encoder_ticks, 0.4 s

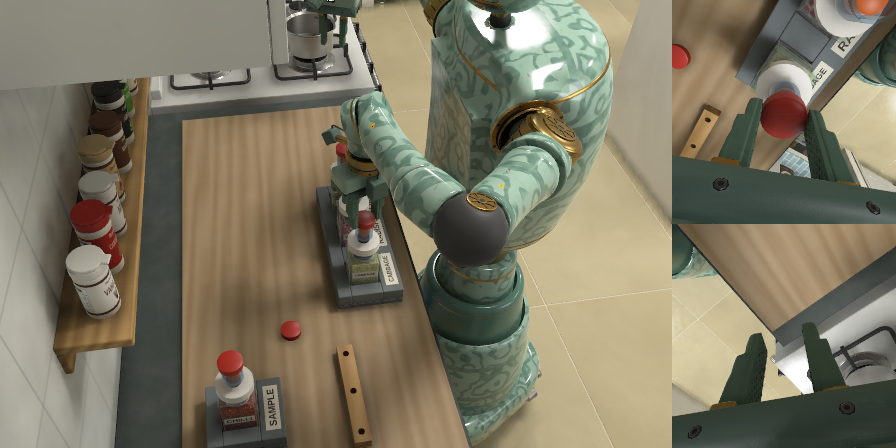R joints 133 84 -104 137 -117 128 -57, 300 -339 243, 1 0 -100, 91 -41 1, 32. L joints 122 51 -104 135 136 -100 43, 330 189 201, 0 1 -100, -94 -35 0, 37. Torso joints 350. Base. Camera 517 1010 1037, -11 -69 -71, -99 16 0
3561,3003,860,3602,714,3501,1398,32,3431,2631,860,3587,3596,906,2534,37,350,0,0,2048

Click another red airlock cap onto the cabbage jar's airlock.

3561,3000,860,3600,716,3501,1399,32,3416,2634,855,3593,3573,914,2534,20,350,0,0,2048
